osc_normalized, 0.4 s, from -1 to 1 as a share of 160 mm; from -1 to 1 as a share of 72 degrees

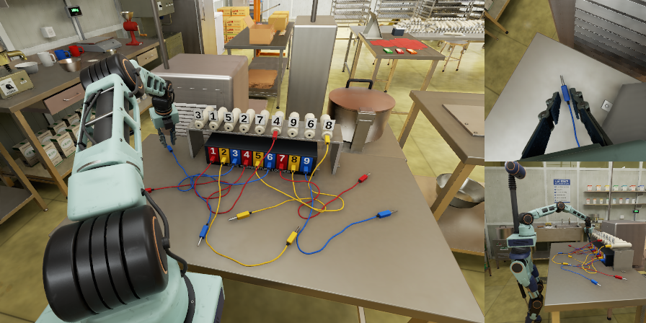R 735 280 902, 26 21 -94, 62 -78 0, 25. Base. Camera -110 -181 1465, 79 13 -60, 14 -99 -3

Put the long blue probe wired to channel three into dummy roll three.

[-0.001, 0.004, -0.163, 0.000, 0.000, 0.000, 0.64, 0.000, 0.000, 0.000]
